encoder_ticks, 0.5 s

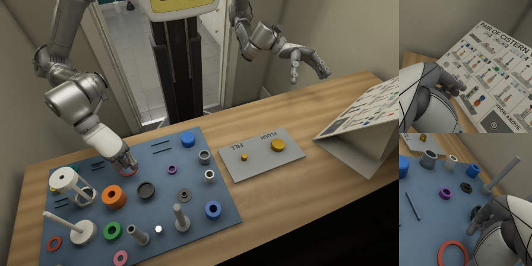R joints -7 41 -11 130 41 -70 0, 459 -320 50, 0 0 -100, 85 53 0, 35, tips 14 15 126, 16 86 128, 7 47 80, -11 43 71. L joints -32 18 -20 132 -54 -60 141, 399 361 133, 89 -6 -46, -7 -100 0, 104, tips 9 10 133, 25 -112 135, 6 -113 135, -11 -113 131. Torso joints 785. Base. Camera 845 -191 600, -59 18 -79, 33 94 -3
1971,2519,1922,3526,2511,1247,2051,35,14,15,126,16,86,128,7,47,80,-11,43,71,1687,2255,1820,3552,1433,1360,3657,104,9,10,133,25,-112,135,6,-113,135,-11,-113,131,785,0,0,2048

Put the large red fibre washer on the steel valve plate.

1961,2501,1913,3498,2498,1275,2019,36,14,14,126,17,87,128,7,47,79,-10,43,72,1687,2255,1820,3552,1432,1361,3657,104,9,10,133,25,-112,135,7,-113,135,-11,-113,131,785,0,0,2048
